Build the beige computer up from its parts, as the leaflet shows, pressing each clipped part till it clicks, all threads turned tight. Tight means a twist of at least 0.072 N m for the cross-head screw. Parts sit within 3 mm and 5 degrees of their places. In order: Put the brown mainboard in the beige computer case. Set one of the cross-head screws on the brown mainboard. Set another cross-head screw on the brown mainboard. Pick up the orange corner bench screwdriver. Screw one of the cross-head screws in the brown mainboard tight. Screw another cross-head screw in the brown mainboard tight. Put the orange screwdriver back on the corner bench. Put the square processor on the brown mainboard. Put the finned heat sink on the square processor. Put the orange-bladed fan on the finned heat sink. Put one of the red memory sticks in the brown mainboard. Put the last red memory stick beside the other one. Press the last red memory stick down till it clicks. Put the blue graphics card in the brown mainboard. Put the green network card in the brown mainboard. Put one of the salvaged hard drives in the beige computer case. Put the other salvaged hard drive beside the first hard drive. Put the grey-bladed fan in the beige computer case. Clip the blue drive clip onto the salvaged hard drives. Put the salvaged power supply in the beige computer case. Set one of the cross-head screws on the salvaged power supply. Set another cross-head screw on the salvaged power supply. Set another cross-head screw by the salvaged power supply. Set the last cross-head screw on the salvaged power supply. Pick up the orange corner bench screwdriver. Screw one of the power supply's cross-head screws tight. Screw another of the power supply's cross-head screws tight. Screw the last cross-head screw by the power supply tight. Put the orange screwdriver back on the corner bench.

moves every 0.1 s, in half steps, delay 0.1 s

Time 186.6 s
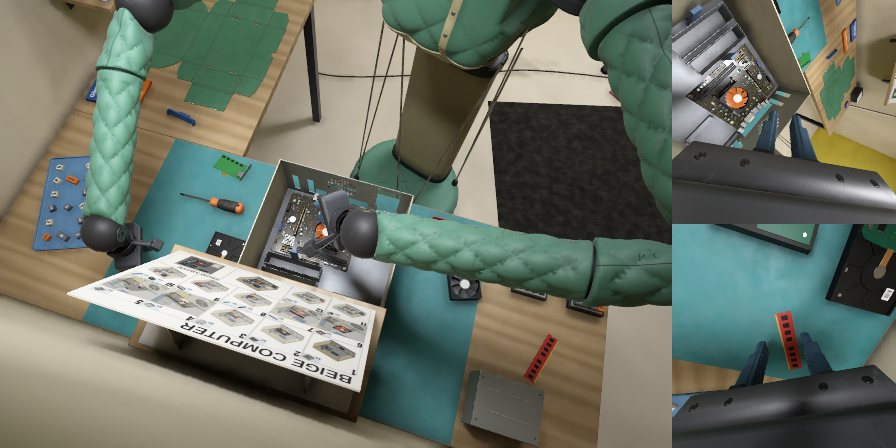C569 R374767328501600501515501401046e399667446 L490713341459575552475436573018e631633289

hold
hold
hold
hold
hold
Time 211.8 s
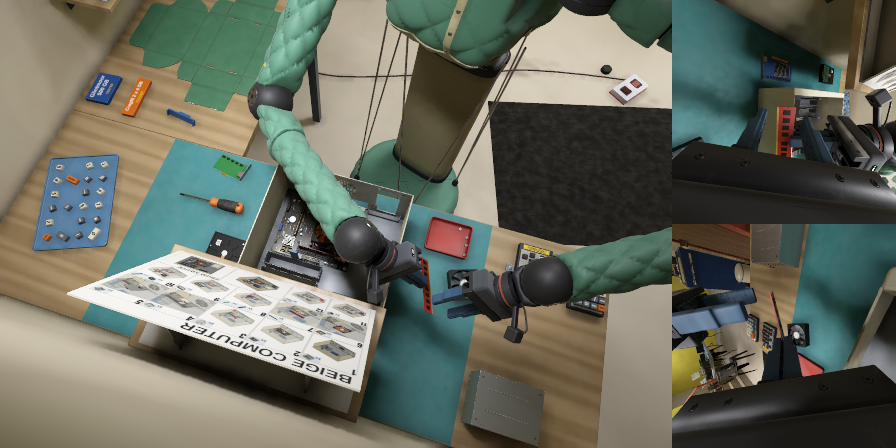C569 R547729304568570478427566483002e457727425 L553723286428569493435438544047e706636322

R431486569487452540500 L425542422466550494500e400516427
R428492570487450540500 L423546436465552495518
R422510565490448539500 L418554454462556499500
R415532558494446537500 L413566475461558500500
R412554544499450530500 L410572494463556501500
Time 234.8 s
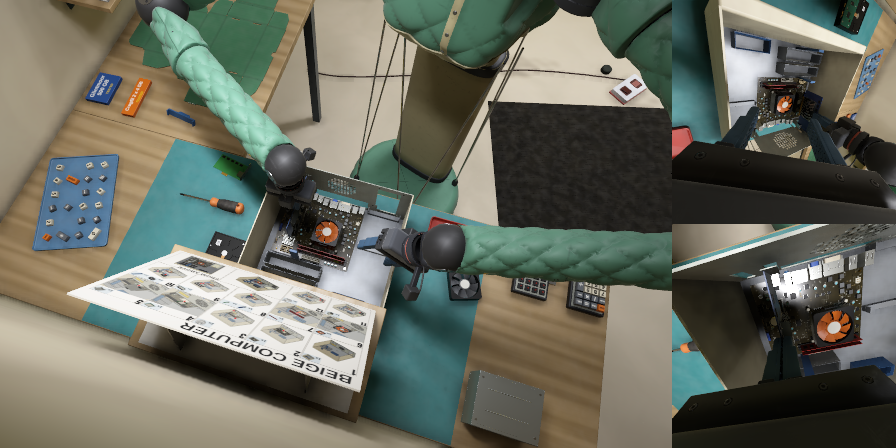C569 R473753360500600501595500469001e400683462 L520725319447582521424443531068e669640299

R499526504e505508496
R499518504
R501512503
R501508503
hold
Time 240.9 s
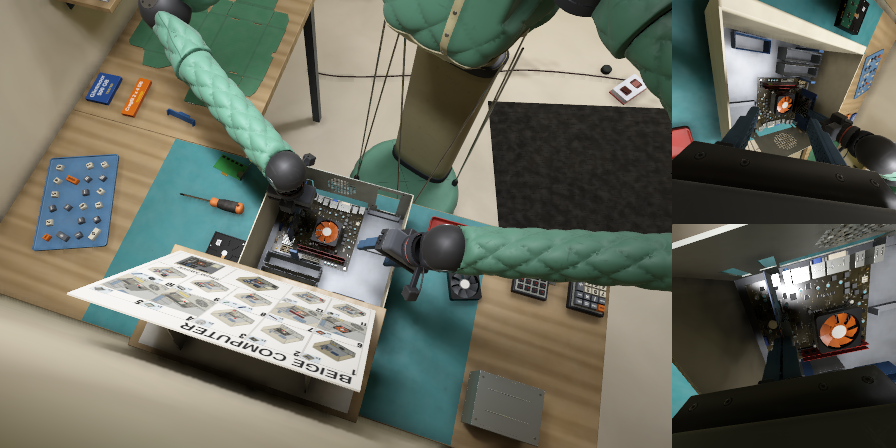C569 R473759360501600501595499469001e401685462 L520725319447582521424443531068e669640299

R499496504
hold
hold
R501500503
R501506503
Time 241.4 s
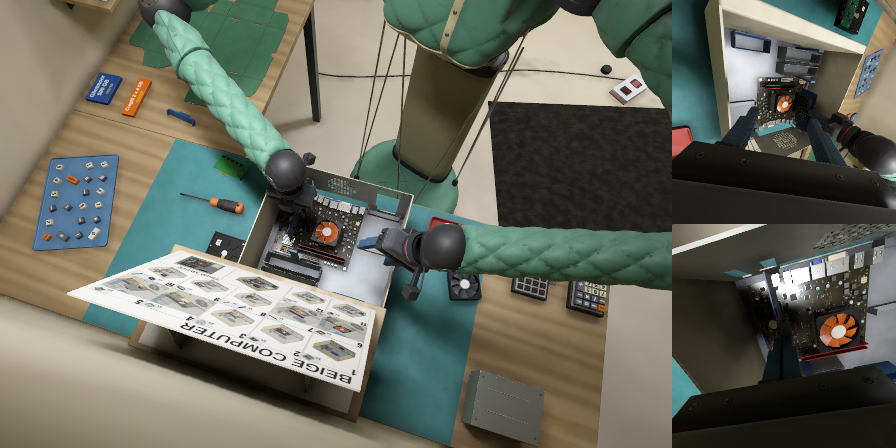C569 R473758360501600501595499469001e400685462 L520725319447582521424443531068e669640299

R501508503
R499510504
R499514504
R499516504
R499518504
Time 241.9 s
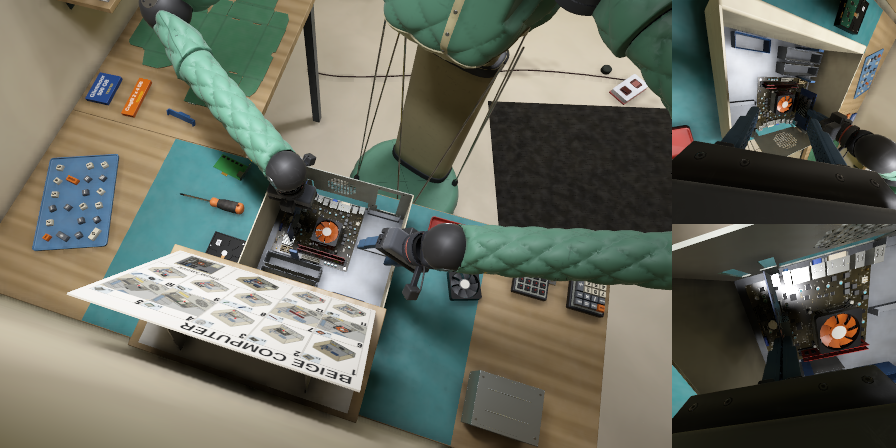C569 R473759360501600501595499469001e401685462 L520725319447582521424443532068e669640299

R499516504
R499512504
R499506504
hold
R499504504
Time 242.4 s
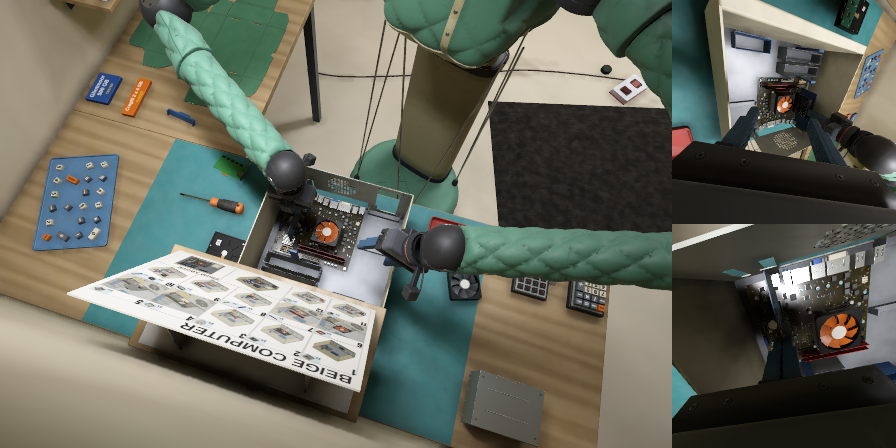C569 R473759360501600501595499469001e401685462 L520726319447582521424443531068e669640299

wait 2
R501500503
R501496503
R499494504
R499492504
R501492503
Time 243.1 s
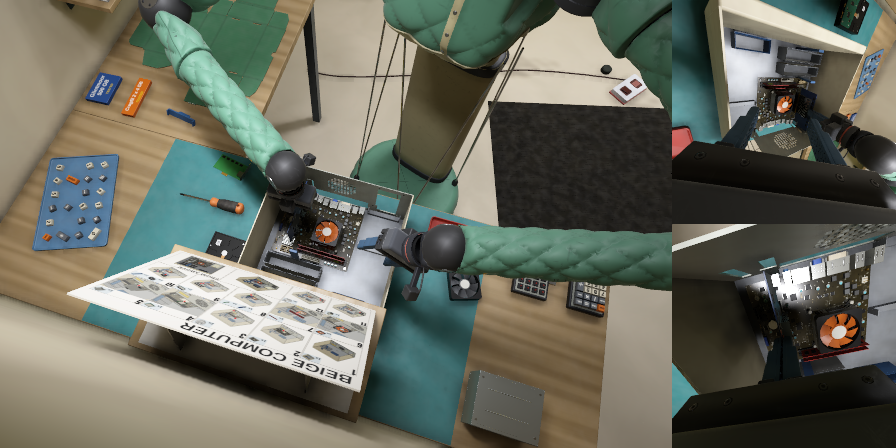C569 R473759360501600501595499469001e401685462 L520725319447582521424443531068e669640299

R501494503
hold
hold
R499502504500498500500
R501508506
R501506506
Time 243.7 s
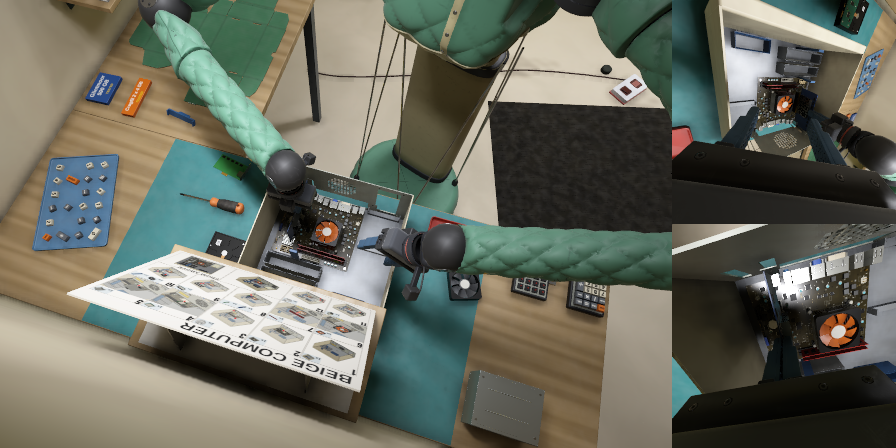C569 R473758360501600501595499470001e401685462 L520725319447582521424443531068e669640299

hold
hold
R501500503
R499502502
R499504502
R499506504500500500500
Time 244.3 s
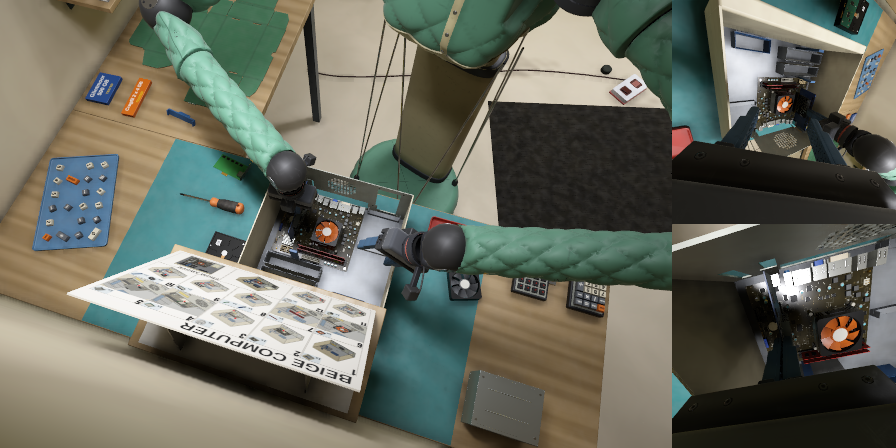C569 R473760360501600501595499470001e401685462 L520725319447582521424443531068e669640299

R499508504
R499510504
hold
hold
R501506503
R501502503
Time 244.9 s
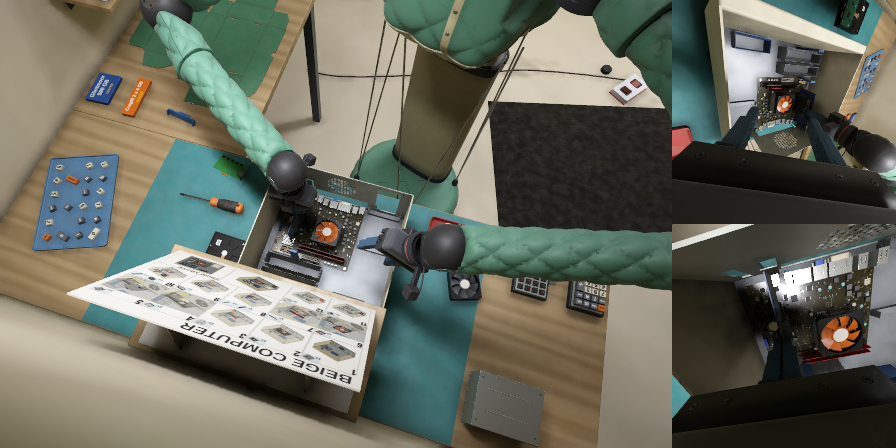C569 R473760360501600501595500470001e401685462 L520725319447582521424443531068e669640299

hold
hold
R499498504
R501496503
R501492503
R501490503
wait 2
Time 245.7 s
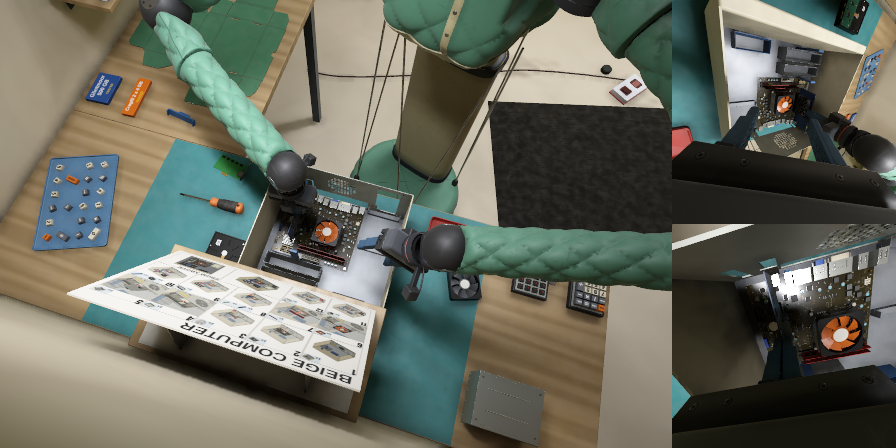C569 R473760360501600501595500470001e401685462 L520725319447582521424443531068e669640299

R501490503500500500511
hold
hold
hold
R498482503 L496494509491512503460
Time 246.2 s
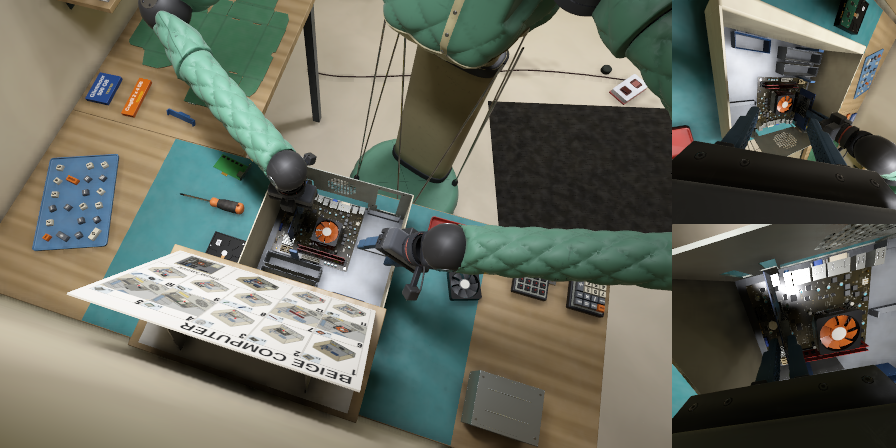C569 R473759360501600501595500470012e401685462 L520725319447582521424443532068e669640299

R498452503500502500500 L488484521477534509460
R495428504500518500500 L483476529467552514460
R491418506500544500500 L482474534463558516472
R477422516502564501500 L484474535463558516500e476492489
R463436530502570501500 L484474535463558516500e475488488
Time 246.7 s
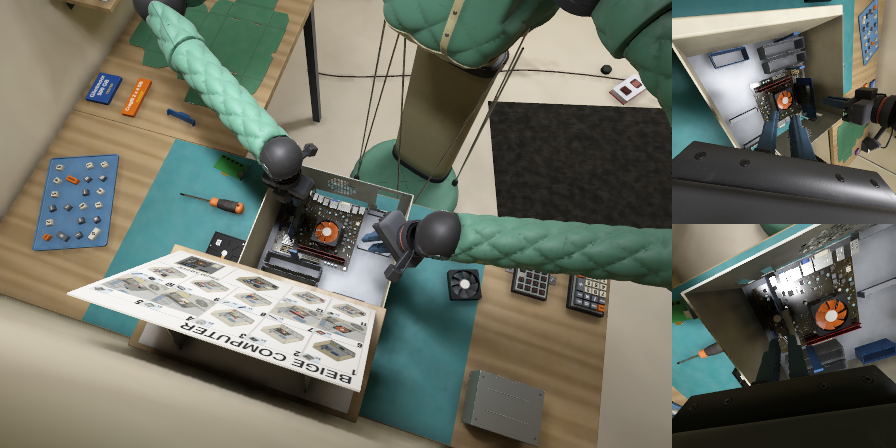C569 R472744361501600500587500451012e399681463 L517721325446582521450449570017e667639298

R440458549500566500500 L484472535463558516500e472488488
R421484570500556500500 L482472534463558516500e472490488
R409504581500548500540 L482474534463558516500e472490488
R407514584500546500540 L482474534462558517500e473492489
R409522581500548500540 L483474532462556517500e471490490
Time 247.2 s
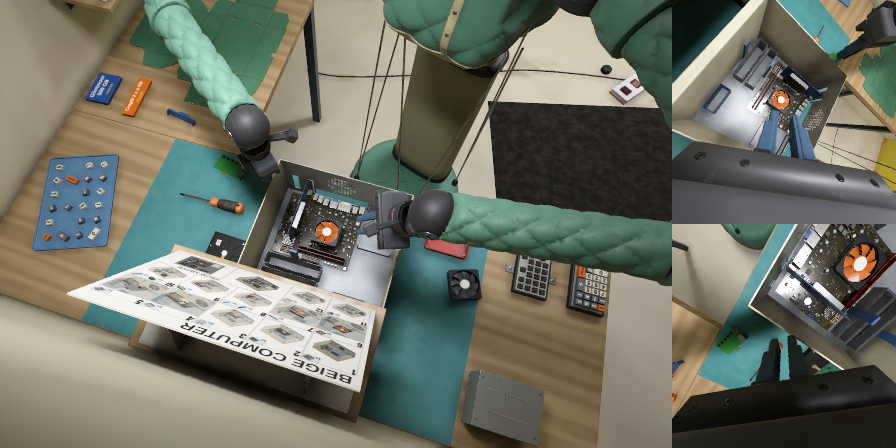C569 R453738376501600500549500413020e393677484 L512715333446581522502475597017e662636296

R411532578502552501537 L486476532463556516500e469486489
R415546575502556501500 L486476532463558516500
R418556570499560502500 L484474530462558517500
R422566568499562502500 L484474530462556517500
R422572565502562501500 L485474533462556517500
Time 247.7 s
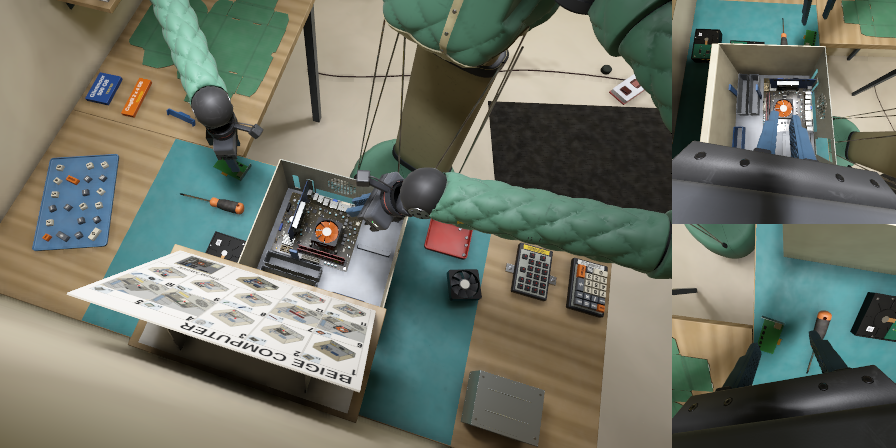C569 R430750396501600500500500400068e392673513 L508708341445580523552512584017e656632294

R427570562502560501500e508500552 L485474533462558517500e463480490
R436564556499556502500e508498542 L486474532462558517500e463476490
R452548542499544502500 L485474529462556517500e462478491
R471528529499526502500 L487474530462556517500e461482493
R487512513500514500500 L487476530462558517500e462476491
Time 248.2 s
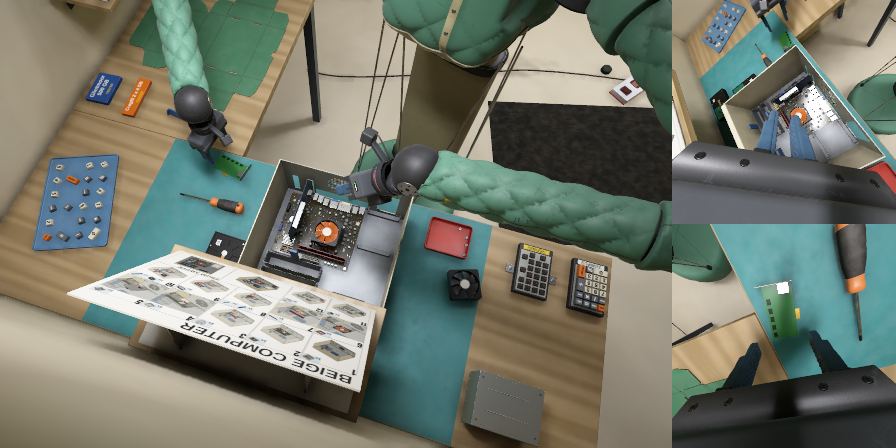C569 R413767410500600500454500411068e395672528 L503702349444580523581546537017e649627292

R498502503 L487476530462556517500
L487474530462556517500
L489476531462556517500
L487474530463554519500
L489476527467548516500e466472496
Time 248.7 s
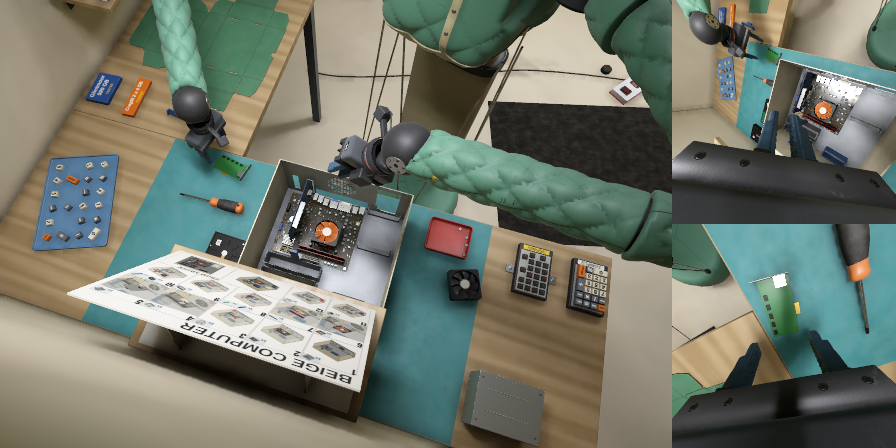C569 R412768411501600500451500413068e395672530 L499696356444579524576561476017e641621290

L492480523474540514500
L497486515483526508500
L502494508492512504500
hold
L504498501
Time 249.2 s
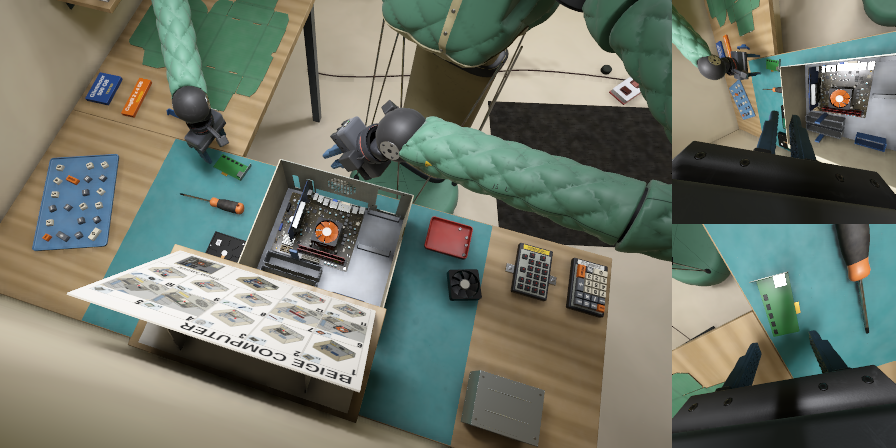C569 R412768411501600500451500413068e395672530 L497693360444579525560560447017e636616290

hold
hold
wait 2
R503496499 L506500502
hold
hold
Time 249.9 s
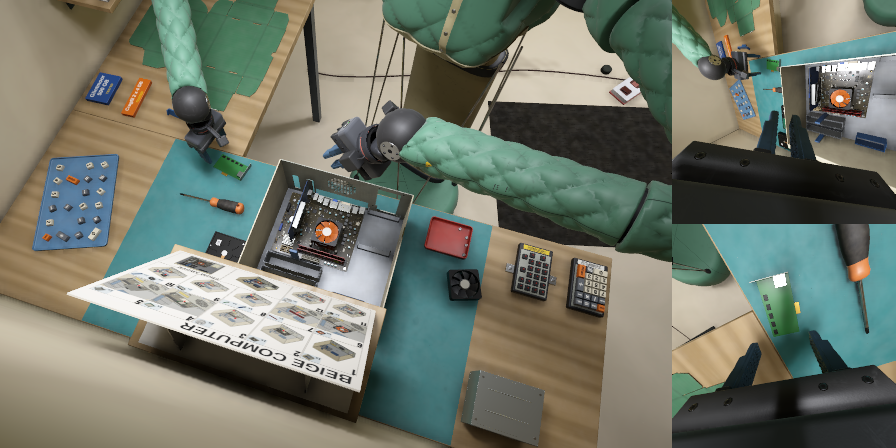C569 R412768411501600500451500413068e395672530 L497693360444579525560560448017e636616290

R504496501
hold
R503502499
R503530499
R506560499501498503500
